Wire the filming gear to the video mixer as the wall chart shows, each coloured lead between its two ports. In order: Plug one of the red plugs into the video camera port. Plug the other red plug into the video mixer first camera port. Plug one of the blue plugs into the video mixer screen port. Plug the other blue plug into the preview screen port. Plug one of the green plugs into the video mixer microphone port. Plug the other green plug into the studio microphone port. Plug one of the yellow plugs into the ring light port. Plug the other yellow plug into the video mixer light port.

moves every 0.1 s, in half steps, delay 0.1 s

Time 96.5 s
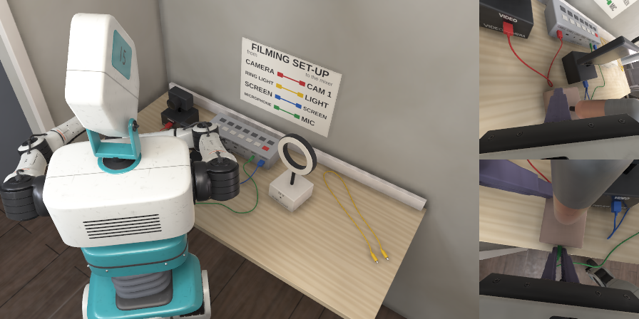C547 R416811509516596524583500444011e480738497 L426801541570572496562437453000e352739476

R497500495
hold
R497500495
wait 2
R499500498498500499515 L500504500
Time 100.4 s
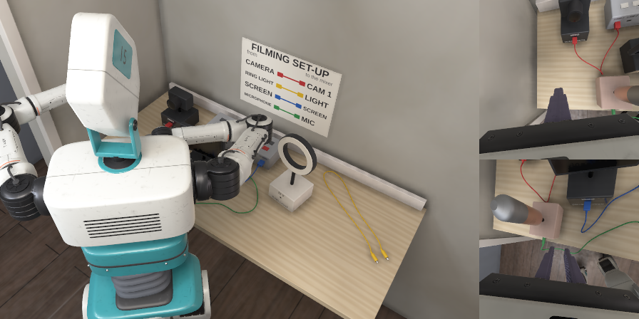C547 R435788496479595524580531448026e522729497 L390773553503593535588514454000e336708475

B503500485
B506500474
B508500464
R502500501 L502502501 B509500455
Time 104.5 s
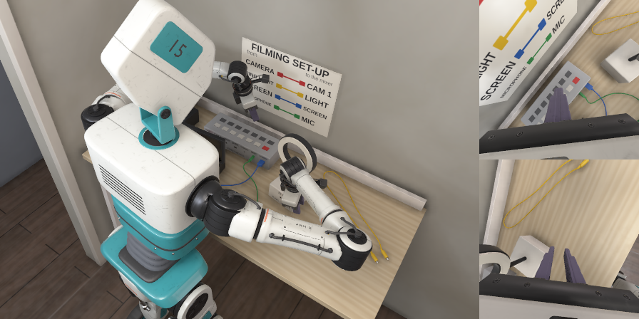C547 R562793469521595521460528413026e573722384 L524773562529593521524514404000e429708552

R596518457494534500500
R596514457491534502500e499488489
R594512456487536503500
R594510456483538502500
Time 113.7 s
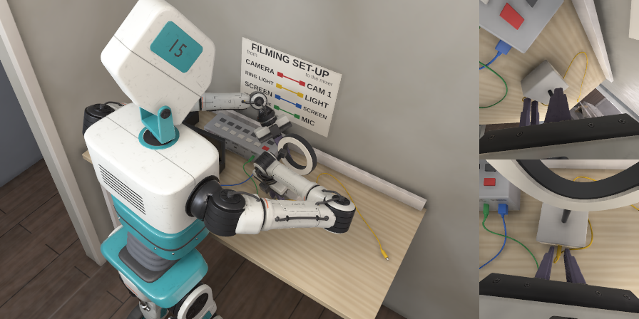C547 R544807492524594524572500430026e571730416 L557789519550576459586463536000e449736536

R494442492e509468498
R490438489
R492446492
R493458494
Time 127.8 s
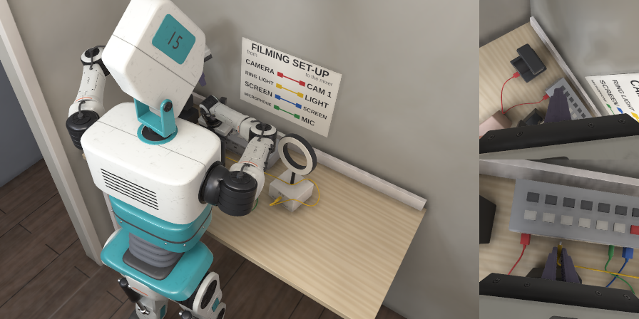C547 R489811560514597520582500443011e525730487 L471753591519594530585469543000e388704547

hold
R503500503500498500500
R506500508
R508498510
R508498510
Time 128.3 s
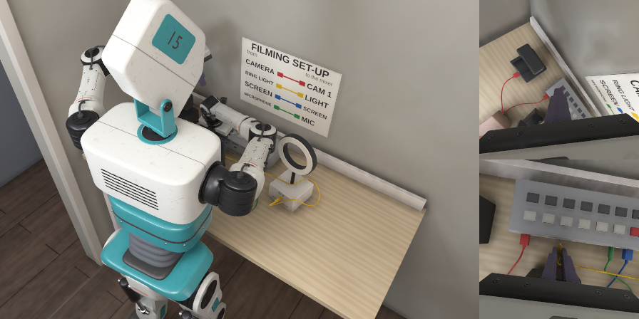C547 R490811560514597520583500444011e524730487 L471753591519594530585469543000e388704547

R507500512
R510500515
R512500518
R513500520
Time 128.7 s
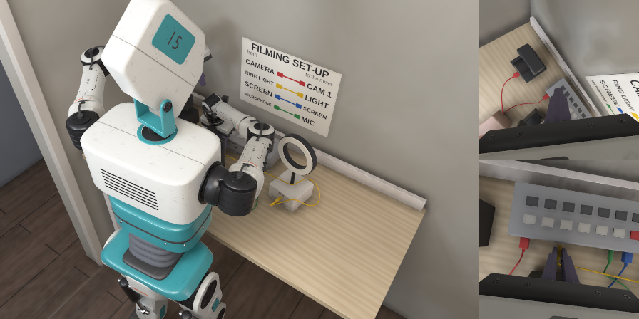C547 R491811562513597519583500444011e523730488 L471753590519594530585469543000e388704547

R513500520
R515500521
hold
hold
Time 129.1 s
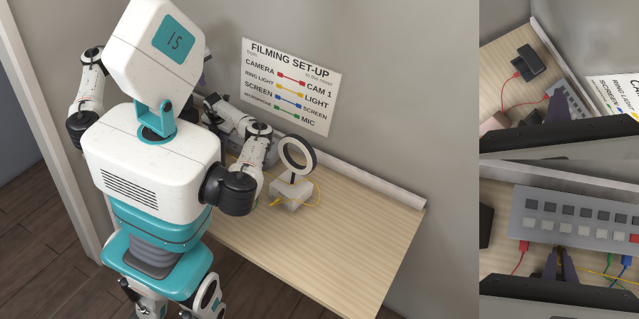C547 R492811563513597518583500444011e522730488 L471753590519594530585469543000e388704547

R505500505
R501500498
R497500495
R497498495
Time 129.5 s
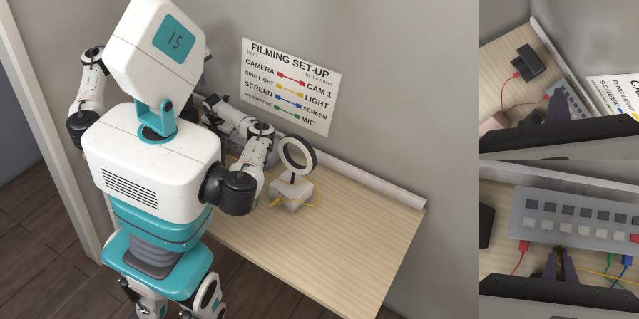C547 R492811563513597520583500444011e523730488 L471754591519594530585469543000e388704547

hold
hold
R499498498498500499515
R500498500
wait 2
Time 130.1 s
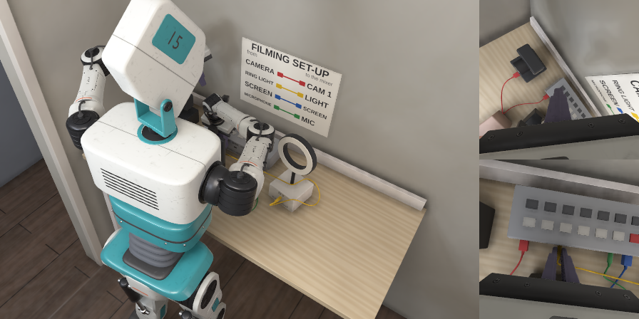C547 R492811563514597520583500445011e523730488 L471753591519594530585469543000e388704547

R498488499
R497476497
R494462492
R491450485
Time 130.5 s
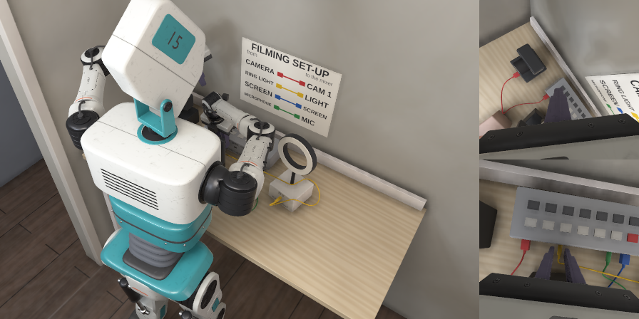C547 R492808563514597520583500444026e523728488 L471753591519594530585469543000e388704547

R487442478
R484440475
R485448478
R489460480
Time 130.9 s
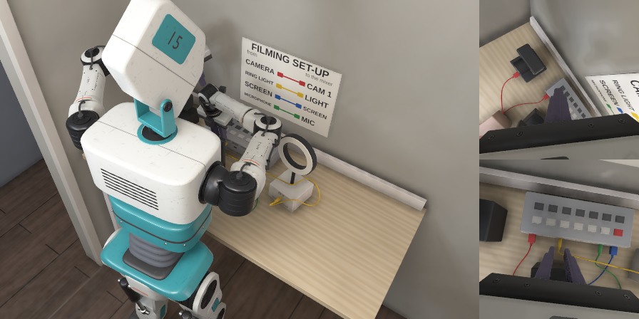C547 R489796558514597521583500444026e528722488 L471753591519594530585469543000e388704547

R493478488
hold
hold
hold
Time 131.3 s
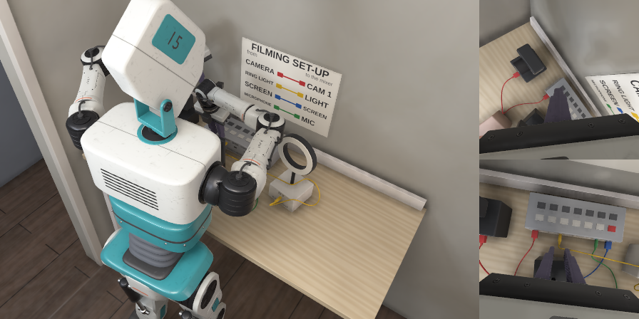C547 R487790556514597520583500444026e530720488 L471753591519594530585469543000e388704547

R500500500
R505496497501500502500 L500500500500500500540
R515490491505498505500 L500500500500500500540
R531480483508498508540 L500500500500500500540
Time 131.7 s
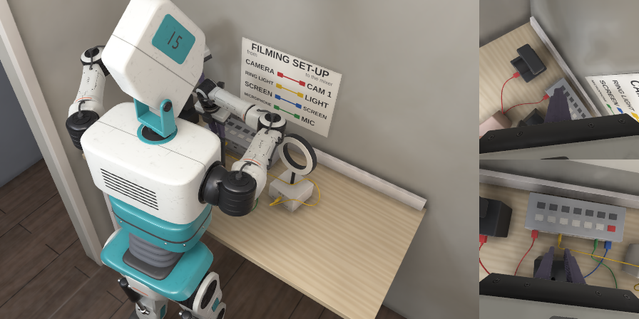C547 R488790555513597521583501445026e531720488 L471754591519594530585469543000e388704547

R548470473512498511540 L501500498500500500540
R561462466513496512540 L501500498500500500540
R566458461512496509536 L500500500500500500540
R566458461507500506500 L500500500500500500528
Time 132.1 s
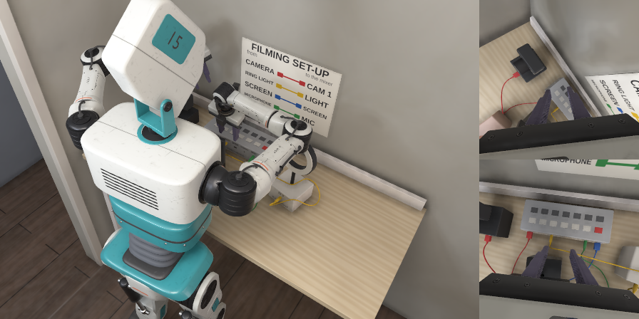C547 R499782549504595531584513447066e549718479 L471754590519594530585469543052e388704547

R566460461503500503500
R554466467502500501500
R537478477
R522488487
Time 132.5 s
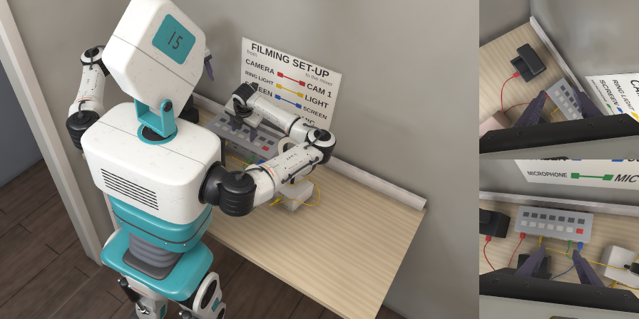C547 R512774541502594534584517448070e563715466 L471754590519594530585469543069e388704547

L499500502
hold
hold
hold
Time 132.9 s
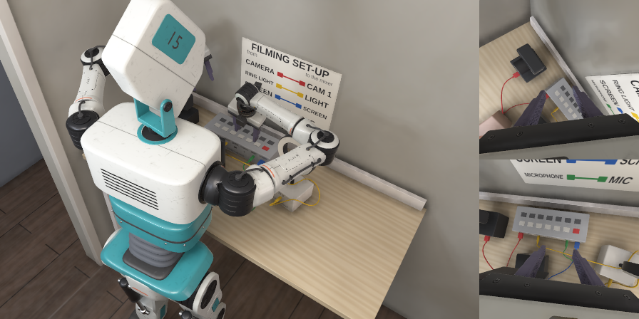C547 R514773540503594534584517448070e565715464 L471754591519594530585469543069e388704547

R500500500
hold
hold
hold
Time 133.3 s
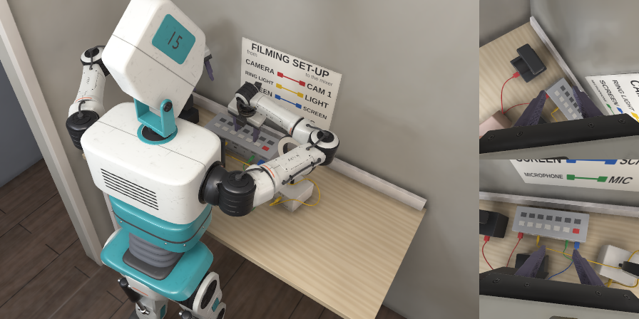C547 R514773540503594534584516448070e565714464 L471753591519594530585469543069e388704547

hold
hold
hold
hold
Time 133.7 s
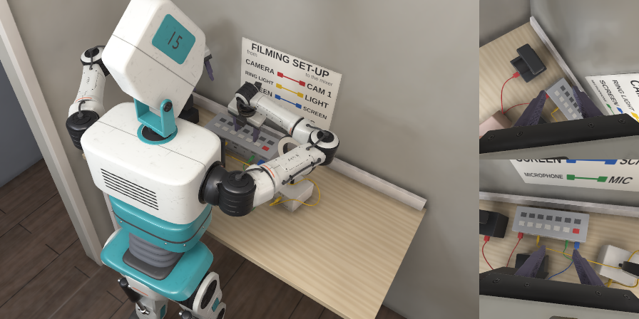C547 R514773540503594534584516448070e565714464 L471753591519594530585469543069e388704547

done
